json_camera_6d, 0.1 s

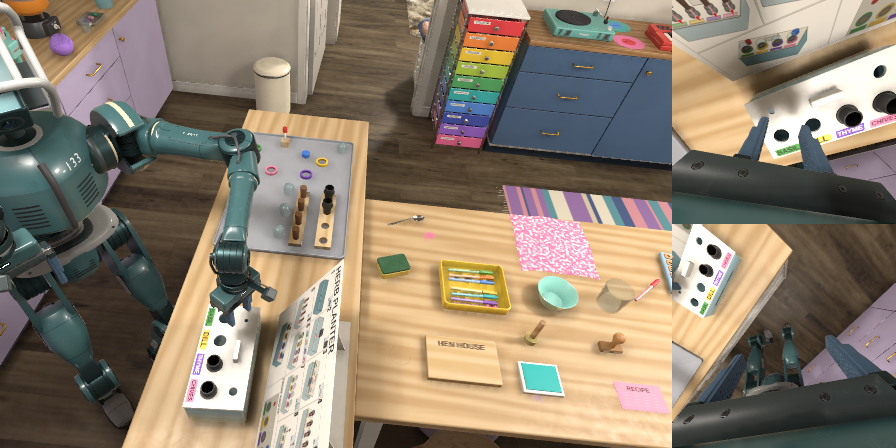R -540 125 803, -7 68 73, -67 51 -54, 110. L -228 209 1081, -9 68 73, -59 55 -59, 43. Base. Camera 1084, 7 -69 -72
{"right": {"position": [-0.540, 0.125, 0.803], "rotation": [0.743, 0.522, -0.420, -0.666, 0.510, -0.544], "gripper": 0.110}, "left": {"position": [-0.228, 0.209, 1.081], "rotation": [0.803, 0.480, -0.354, -0.590, 0.554, -0.587], "gripper": 0.043}, "base": [0.000, 0.000, 0.000]}

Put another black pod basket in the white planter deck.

{"right": {"position": [-0.540, 0.126, 0.803], "rotation": [0.743, 0.521, -0.420, -0.666, 0.510, -0.545], "gripper": 0.110}, "left": {"position": [-0.206, 0.176, 1.117], "rotation": [0.851, 0.430, -0.301, -0.518, 0.593, -0.617], "gripper": 0.043}, "base": [0.000, 0.000, 0.000]}
